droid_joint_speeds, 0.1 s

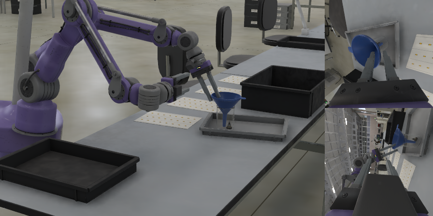R joints 50 29 133 96 94 -6, 443 -395 230, 73 68 0, 0 0 -100, 44. L joints -35 45 93 -3 56 91, 599 -264 132, 36 -28 -89, -74 49 -46, 23. Torso joints 274. Camera -121 -2162 692, 25 92 -29, 97 -26 0

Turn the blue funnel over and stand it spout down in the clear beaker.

[0.00, 0.00, 0.00, 0.00, 0.00, 0.00, 0.45, 0.00, 0.00, 0.00, 0.00, 0.00, 0.00, 0.68, 0.000]
